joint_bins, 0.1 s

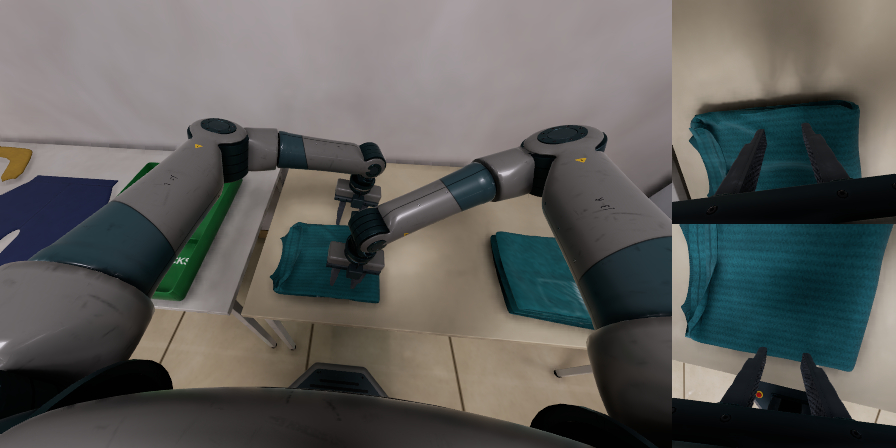R joints 86 18 -115 124 -114 61 -67, 407 11 88, 0 18 -98, 0 -98 -18, 49. L joints 82 7 -104 79 82 -83 74, 624 11 88, -1 18 -98, 0 -98 -18, 51. Torso joints 754. Base. Head 5 52. Camera 132 6 711, 61 5 -79, 9 -100 0

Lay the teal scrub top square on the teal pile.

129 136 124 132 125 126 125 97 126 120 129 118 128 128 126 101 128 128 128 128 128 128
